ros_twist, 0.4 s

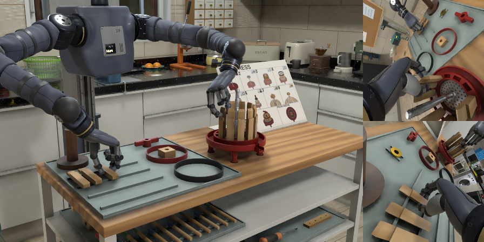R 471 -395 30, 13 -4 -99, 31 95 0, 18, tips 15 31 124, 24 64 125, 7 64 126, -10 40 64, -21 39 58. L 651 -29 159, 31 0 -95, 29 95 9, 25, tips 15 -27 124, 23 -67 125, 6 -67 125, -10 -40 66, -21 -39 59. Base. Camera 1328 -1183 499, -57 78 -27, 81 59 0

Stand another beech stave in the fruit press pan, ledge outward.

right_twist: {linear: {x: 0.005, y: 0.005, z: 0.060}, angular: {x: 0.04, y: 0.03, z: -0.04}}
right_gripper: {position: 0.003}
right_thumb: {thumb_x: 0.000, thumb_y: 0.000, thumb_z: 0.000}
right_index: {index_x: 0.000, index_y: -0.002, index_z: -0.001}
right_middle: {middle_x: -0.001, middle_y: -0.003, middle_z: -0.001}
right_ring: {ring_x: 0.000, ring_y: 0.000, ring_z: -0.010}
right_little: {little_x: 0.002, little_y: 0.003, little_z: -0.004}
left_twist: {linear: {x: -0.001, y: 0.001, z: 0.049}, angular: {x: 0.00, y: 0.00, z: 0.00}}
left_gripper: {position: 0.025}
left_thumb: {thumb_x: 0.000, thumb_y: 0.000, thumb_z: 0.000}
left_index: {index_x: 0.000, index_y: 0.000, index_z: 0.000}
left_middle: {middle_x: 0.003, middle_y: 0.000, middle_z: 0.001}
left_ring: {ring_x: 0.000, ring_y: 0.000, ring_z: 0.000}
left_little: {little_x: 0.000, little_y: 0.000, little_z: 0.000}
cmd_vel: {linear: {x: 0.000, y: 0.000}, angular: {z: 0.000}}
